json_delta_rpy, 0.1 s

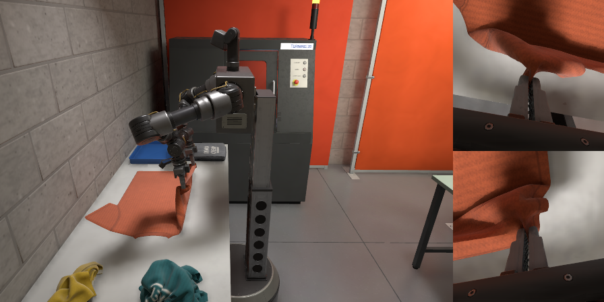R 289 -255 89, -18 1 -98, -2 -100 -1, 4. L 296 202 178, -12 1 -99, -2 -100 0, 4. Base. Camera 108 1546 934, -2 -92 -39, -100 2 1

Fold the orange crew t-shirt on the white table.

{"right": {"position": {"x": 6.8, "y": 0.4, "z": -0.9}, "rotation": {"roll": 0.0, "pitch": 0.9, "yaw": 0.4}, "grip": 0.00}, "left": {"position": {"x": 14.0, "y": -0.7, "z": -1.5}, "rotation": {"roll": 0.3, "pitch": 0.4, "yaw": -0.1}}}
